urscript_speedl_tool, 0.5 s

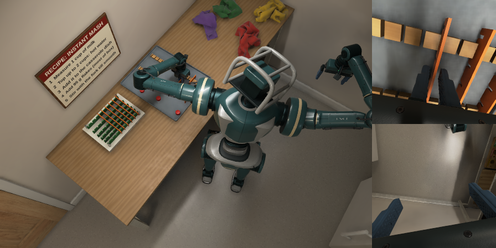R 672 1218 769, 0 100 0, -96 0 27, 110. L -79 1546 992, -1 100 -1, 81 0 -59, 17. Base. Camera 2379, -3 91 40, 100 3 0

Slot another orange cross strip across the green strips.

speedl(in_tool([0.000, 0.000, 0.000, 0.00, 0.00, 0.00]), a=5) # right
rq_move(0) # right
speedl(in_tool([0.000, 0.000, -0.005, 0.00, 0.00, 0.00]), a=5) # left
rq_move(255) # left
set_base([0.000, 0.000, 0.000])
